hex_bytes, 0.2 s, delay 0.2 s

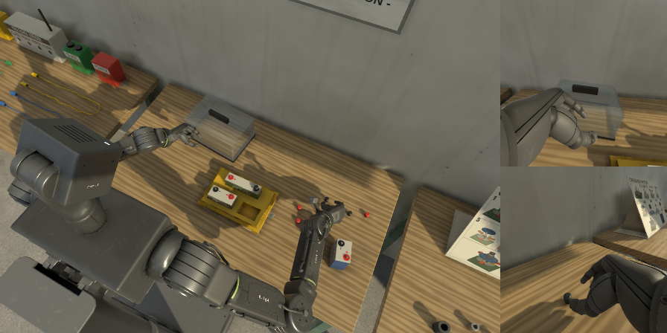R 288 1139 513, -4 71 70, 100 0 7, 18, tips 13 18 104, 13 61 105, 5 37 62, -8 34 56, -18 33 50. L -187 1021 705, 69 72 -8, -11 0 -99, 16, tips 13 -19 105, 13 -59 106, 5 -37 62, -8 -34 55, -18 -33 50. Base. Camera 1187, 0 86 50, 100 0 0

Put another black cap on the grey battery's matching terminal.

7DC7FD8C5800800800C59800800800800800800800800800800800800800800800800800800800800800CDA800800800800800800800800800800800800800800800800800800
